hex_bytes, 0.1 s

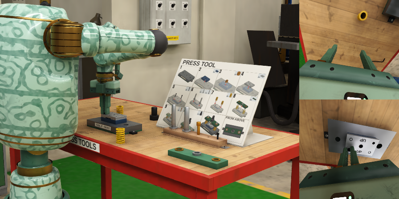R -175 371 1796, -1 100 -1, 92 0 -40, 9. L -180 281 2082, -1 100 0, -73 -1 -69, 72. Base. Camera 439, 0 18 98, 100 0 0

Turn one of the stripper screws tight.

800800800801807A99FF280080080080080080058B800800800
